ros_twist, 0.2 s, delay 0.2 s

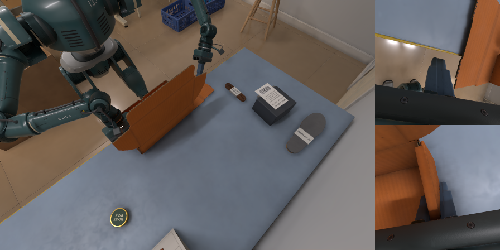R 516 -127 799, 45 3 -89, 4 -100 -2, 9. L 412 330 767, 33 -56 -76, 4 -79 61, 0. Base. Camera 874 -157 1476, -36 32 -88, 67 74 -1

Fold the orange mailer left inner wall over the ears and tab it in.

right_twist: {linear: {x: 0.000, y: 0.000, z: 0.000}, angular: {x: 0.00, y: 0.00, z: 0.00}}
right_gripper: {position: 0.000}
left_twist: {linear: {x: 0.010, y: -0.024, z: 0.123}, angular: {x: 0.16, y: 0.02, z: 0.01}}
left_gripper: {position: 0.000}
cmd_vel: {linear: {x: 0.000, y: 0.000}, angular: {z: 0.00}}
